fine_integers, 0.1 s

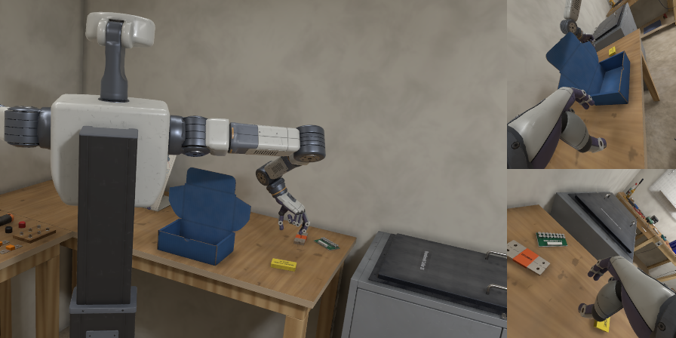R 311 -623 949, 0 0 -100, -43 -90 0, 56, tips 15 11 124, 24 82 125, 6 82 125, -10 40 67, -21 39 60. L 409 -74 979, 1 -21 -98, -1 98 -21, 70, tips 15 -5 125, 24 -89 125, 6 -89 125, -10 -40 66, -21 -39 60. Base. Camera -1388 -64 1630, 94 -22 -26, -20 -97 10
31088,-62298,94923,-30606,6906,-52,5598,1470,1106,12410,2356,8163,12502,586,8243,12513,-1032,4018,6683,-2102,3861,5958,40948,-7375,97885,-117,31173,-3272,6957,1493,-451,12470,2386,-8927,12532,640,-8890,12518,-984,-4021,6595,-2098,-3897,5954,0,0,0

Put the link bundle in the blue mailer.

36822,-66124,93754,-30627,6899,-47,5614,1481,1087,12400,2355,8181,12503,584,8249,12509,-1040,4024,6729,-2066,3861,5963,41113,-7396,97831,-120,31189,-3271,6964,1500,-456,12472,2383,-8958,12530,636,-8909,12520,-992,-4028,6568,-2071,-3890,5959,23,13,1
